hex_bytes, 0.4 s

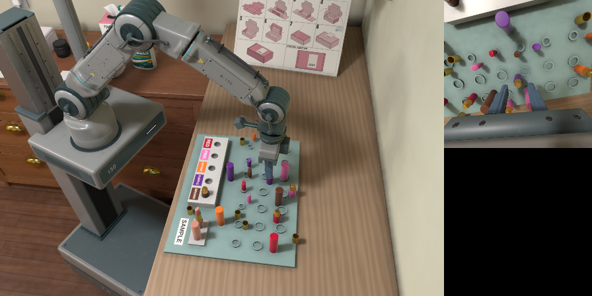R 80 836 715, -1 100 0, 28 0 96, 36. Camera 912, -5 72 69, 100 6 0

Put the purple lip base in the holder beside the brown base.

8088098FC7F27FC800ACF
